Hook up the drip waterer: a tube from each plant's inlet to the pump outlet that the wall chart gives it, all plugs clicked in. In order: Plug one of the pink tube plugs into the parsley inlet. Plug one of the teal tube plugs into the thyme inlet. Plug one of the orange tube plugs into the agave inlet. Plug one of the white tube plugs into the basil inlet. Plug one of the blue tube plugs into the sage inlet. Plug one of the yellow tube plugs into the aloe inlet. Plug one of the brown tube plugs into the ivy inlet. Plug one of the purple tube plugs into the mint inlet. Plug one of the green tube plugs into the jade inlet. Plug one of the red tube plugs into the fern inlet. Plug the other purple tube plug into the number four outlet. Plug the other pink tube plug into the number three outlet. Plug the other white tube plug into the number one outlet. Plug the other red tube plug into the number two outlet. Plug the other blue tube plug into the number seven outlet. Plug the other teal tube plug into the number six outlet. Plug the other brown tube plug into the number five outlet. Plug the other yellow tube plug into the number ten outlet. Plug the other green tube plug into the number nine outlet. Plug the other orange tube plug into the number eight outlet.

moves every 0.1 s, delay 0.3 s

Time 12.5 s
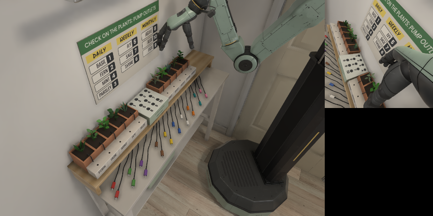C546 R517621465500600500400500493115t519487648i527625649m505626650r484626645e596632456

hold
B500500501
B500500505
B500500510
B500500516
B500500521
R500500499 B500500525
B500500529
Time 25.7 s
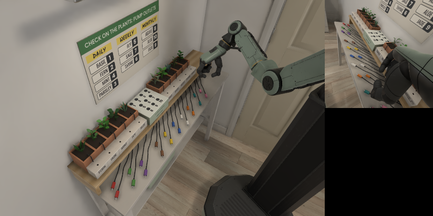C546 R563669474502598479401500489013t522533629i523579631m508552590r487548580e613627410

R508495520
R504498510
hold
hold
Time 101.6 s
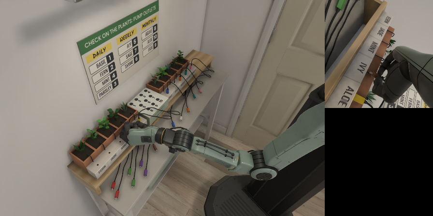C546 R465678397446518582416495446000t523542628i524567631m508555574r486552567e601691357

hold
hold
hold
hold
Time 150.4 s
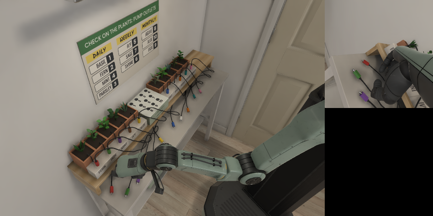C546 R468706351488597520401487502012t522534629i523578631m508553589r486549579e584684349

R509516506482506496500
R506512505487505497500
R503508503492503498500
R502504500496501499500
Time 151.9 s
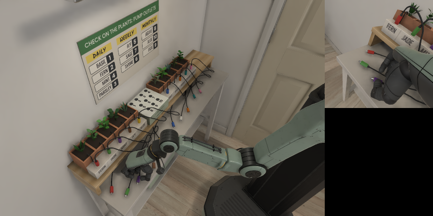C546 R475717354497598480402501518012t522534629i523578631m508553589r486549579e589687357

R501500502
hold
R500500500
hold
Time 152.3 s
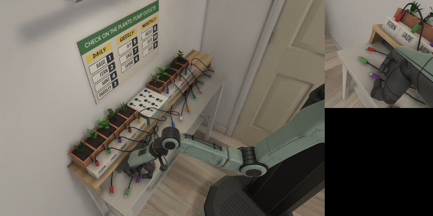C546 R477718356498598480401500513012t522534629i523578631m508553589r486549579e591687358

hold
R500501500500501500500
R499503500500502500500
R498506500500503500500
R498508500500503500500t500501500i500498500
R498508500t500505500i501494500
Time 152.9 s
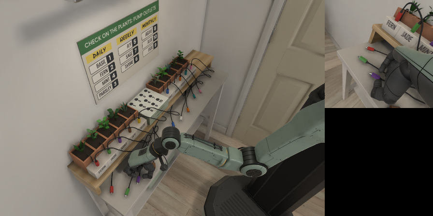C546 R477719357497598480401500514012t522534629i523578631m508553589r486549579e591687358

R499507500
R500504500i501494500
Ri501494500
R501502500t500501500
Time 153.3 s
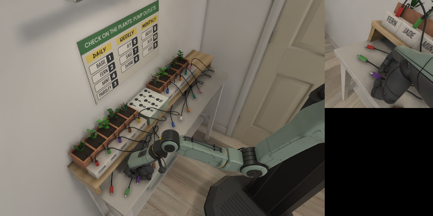C546 R476722357497598480401500517008t522537629i524575631m508553589r486549579e591687358

Rt500502500i500494500
Rt500502499i500496498
Rt501503498i501495497m500500498r500500499
Rt500504498i501495497m500500497r500500498
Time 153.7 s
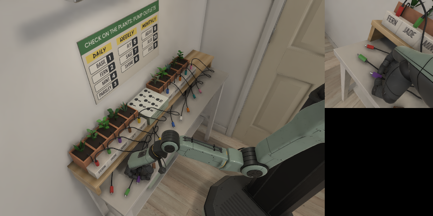C546 R476722357496598480401500517003t522539629i525570631m508553589r486549579e591688358

Rr500500497
R501500500m500500498
R501499500
R500496500
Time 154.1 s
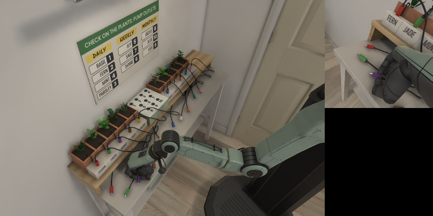C546 R476722357496598480401500517002t522540629i525568630m508553587r486549578e592688358

R500493500
R500493500
R500495500t501505498i501495498m500500499r500500499
R500497500
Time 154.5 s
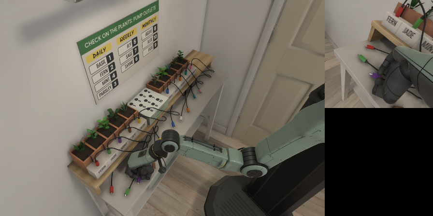C546 R476721357497598480401500517000t522540628i525567630m508553586r486549576e591688358

hold
Rt501507498i501493497m500500498r500500499
hold
R500498500t501508497i502492496r500501498
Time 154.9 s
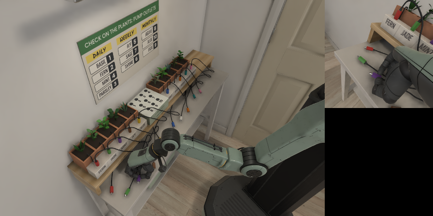C546 R476719357497598480401500517000t522541628i525567631m508553585r486549575e591687358

R501493501502500500500t501509496i502490495m500500499
R503485503505500500500
R507473507510499499500
R510463512514499499500t501511495i502489493m500500499r500500499
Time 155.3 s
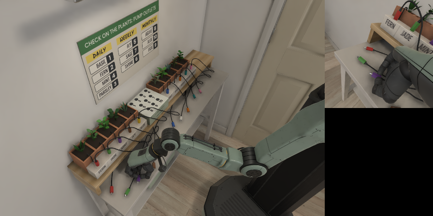C546 R476719357497598480401500517000t523541629i525567631m508553583r486550574e591687358

R512459518517499499500
R513458522518498498500
R513459527518498498500t501512494i503487492m500500498r500500499
R512461531519499498500
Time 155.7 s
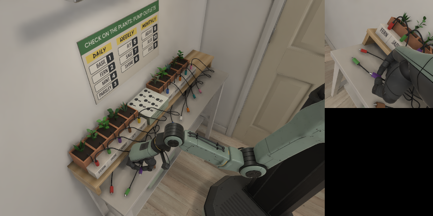C546 R480706362497600497401497516000t523541629i525566632m508553582r486550573e590687357

R511464534519499498500t501513493i500486491r500500498
R509467537519498499500t502515492m500500499
R507469540519498499500
R506472543519499498500
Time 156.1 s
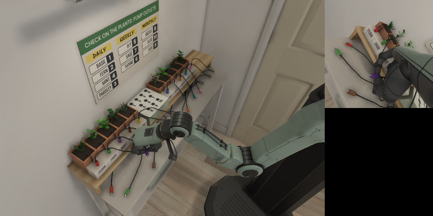C546 R485688375498597524401495512000t521541629i534564630m508553580r486550572e586685357

R503476545519499498500t504516492i504484489m500501499r500501499
R501479547520499499500
R499483548520499499500
R498487549519498499500t504517491i504483488m500500499
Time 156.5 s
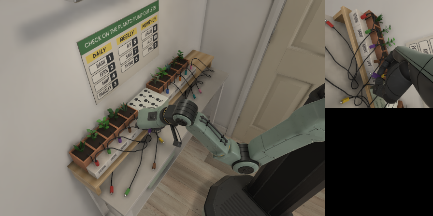C546 R488674395498587550401493508000t521542629i524566632m508553579r486550570e582683359

R496491550519498499500
R494495551520498500500t504518491i504482488m500500498r500501499
R492500551520498500500
R491504551519498500500t504519490i504481487r500501498
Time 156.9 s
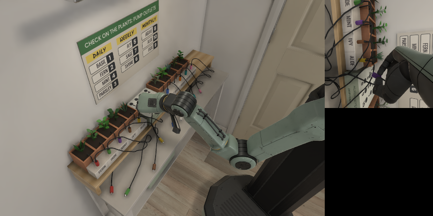C546 R487666417498569573400493504000t521541629i525566632m508554578r486551569e582682363

R490508550519498500500
R490512549519498500500
R491516545518498500500
R493518538515498500500t503520490m500500499
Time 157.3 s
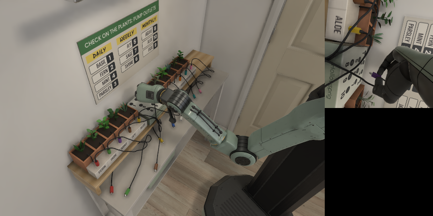C546 R484665441497545589400494500000t522542629i525566632m508554577r486552568e584683368

R495516526511498500500
R497511515507498500500
R499506506
R500502501501499501500
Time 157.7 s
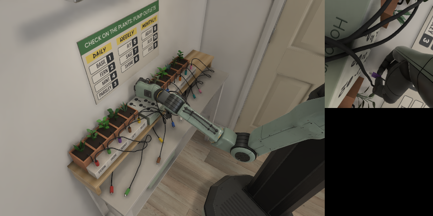C546 R480671460496523597400496497000t522542629i525566632m508554576r486552567e586683372

hold
hold
hold
R499503500
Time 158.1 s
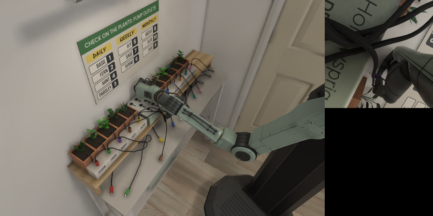C546 R479673462495518598400495495000t522542629i525567632m508554576r486552567e587684373

R499505499
R499506499499500499500
R500507499
R500507499
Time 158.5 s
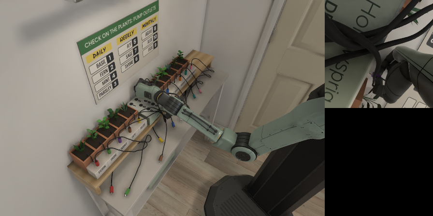C546 R479674462494518598400495495000t522542629i525567632m508554576r486552567e587684373

R500508500
R500507500
R500507500
hold
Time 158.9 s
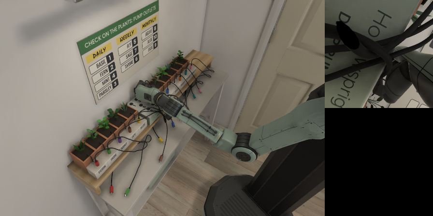C546 R479676462495519598400496495000t521542629i525567632m508554576r486552567e588684373

hold
hold
R500505501499500499500
R500506501499500498500
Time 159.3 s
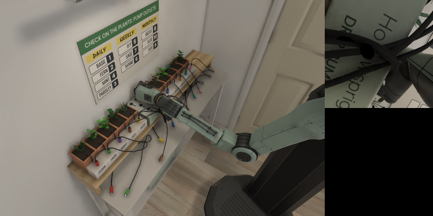C546 R479677462494519598400495495000t520542629i525567632m508554576r486552567e588684373

R500507501499500498500
R500509500499500498500
R500511501i504479486
R500512501
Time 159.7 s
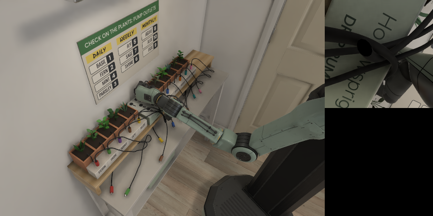C546 R479678462494520598400497495000t520543629i525567632m508554576r486552567e588684373

R500512501
R500510501
hold
hold
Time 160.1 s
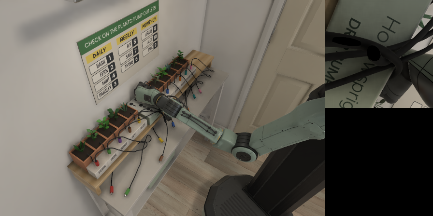C546 R479679462495520598400498495000t519543629i525567632m508554576r486552567e587684373

R500506501
R500502501
R500499501
R500497501
R500496500
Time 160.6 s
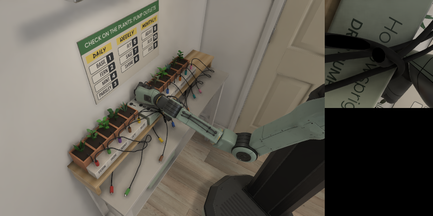C546 R479679462494520598400497495000t519542629i525567633m508554576r486552567e588684373

R500497500
hold
hold
R500501500
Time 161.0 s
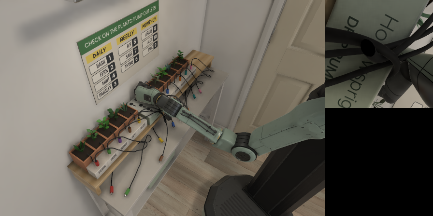C546 R479679462495521598400498495000t521542629i525566633m508554576r486552567e587684373

R500505500
R500507500
R500508500t504520489i504480486
R500506500t504515493i503486490m500500503r500499503
R500503500t503504497i501498495m500499507r500497508
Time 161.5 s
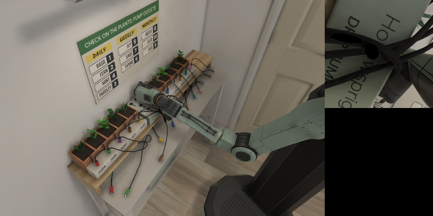C546 R479679462495520598400498495000t521542629i525566633m508554576r486552567e587684373

Rt502497500i499506498m500497510r500498507
R500502500t502496500i499507498m500499506r500498508
Rt502496501i499507500m500500503r500499506
Rt501497501i499507500m500500503
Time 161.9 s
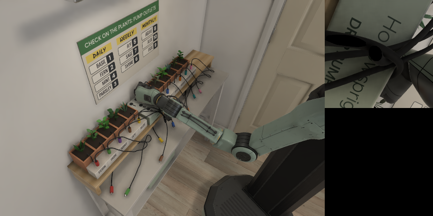C546 R479679462495520598400498495000t520542629i524567632m508553579r486550571e588684373

R499500497m500500503
R499499494t501498500i499505500
R500496489t501495500i499507501m499501502
R503491485498501500500t500496500i499506501
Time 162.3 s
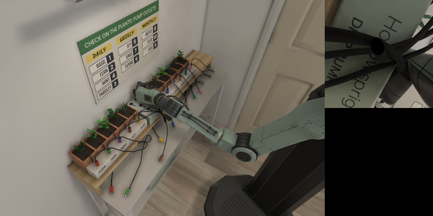C546 R479679462494520598400498495005t522538629i524573630m508552586r486548580e588684373

R509480485495500499500t499498500i500501500
R515470487493498498500i500498500
R525465492490497498500
R534465498488497498500
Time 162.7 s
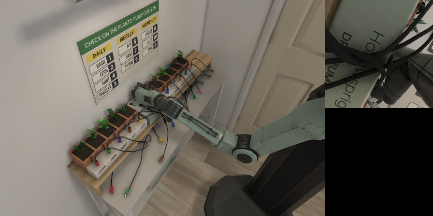C546 R479677457495521598400498495013t523534629i523581631m508552589r486548580e588685371

R542469504488497498500
R547475508488497498500
R551483512488497498500
R553491515489497498500
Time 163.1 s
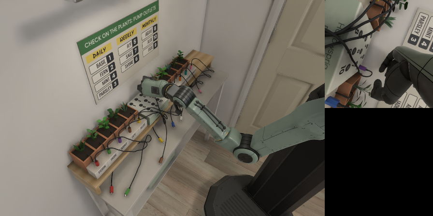C546 R490663453491535593400500491013t522534629i523579631m507552589r486548580e590685373

R553499518489498497500
R552504520490498497500
R549510522491498498500
R547516523491499498500
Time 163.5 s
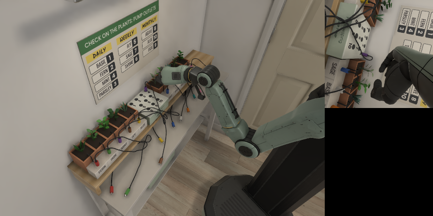C546 R511656457487550586401500485013t522534629i523579631m507552589r486548580e595685380

R545521525491499498500
R542525526492498498500
R539529527493498498500
R535533527494499499500
